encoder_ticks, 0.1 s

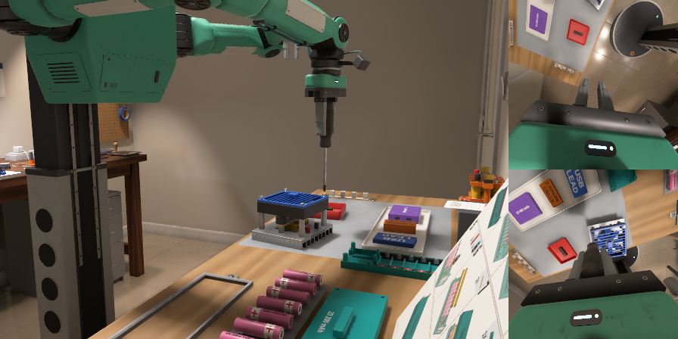R joints 91 2 -100 77 -86 80 -94, 588 108 247, -1 0 -100, -19 -98 0, 29. L joints 95 72 -70 127 107 -108 -16, 415 341 442, 0 -1 -100, -96 -27 0, 18. Torso joints 791. Base. Camera 877 -852 309, -43 89 -15, 90 44 -1
3087,2068,911,2925,1069,2964,975,29,3131,2872,1249,3496,3265,819,1862,18,791,0,0,2048

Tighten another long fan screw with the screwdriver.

3078,2072,918,2926,1061,2965,638,0,3127,2874,1246,3499,3260,824,1861,18,794,0,0,2048
